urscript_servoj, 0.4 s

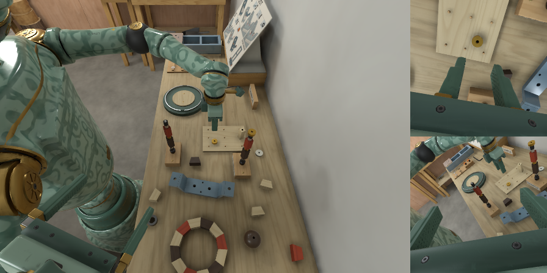R joints -2 50 73 136 -85 111 -31, 261 -328 391, 54 77 -33, 73 -63 -28, 110. L joints 99 -3 -99 56 -114 99 10, 553 -38 143, 3 -1 -100, -31 -95 0, 37. Torso joints 339. Base. Camera 367 -473 705, 19 56 -81, 95 -32 0
servoj([-0.0323, 0.8781, 1.2805, 2.3816, -1.4858, 1.9415, -0.5381]) # right
rq_move(0) # right
servoj([1.7361, -0.0603, -1.7300, 0.9714, -1.9884, 1.7290, 0.1766]) # left
rq_move(169) # left
set_torso([0.339])
set_base([0.000, 0.000, 0.0000])

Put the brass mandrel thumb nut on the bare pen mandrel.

servoj([-0.0319, 0.8775, 1.2796, 2.3816, -1.4852, 1.9410, -0.5382]) # right
servoj([1.6334, -0.1205, -1.7582, 0.8219, -2.0037, 1.6782, 0.2314]) # left
set_base([0.000, 0.000, 0.0001])
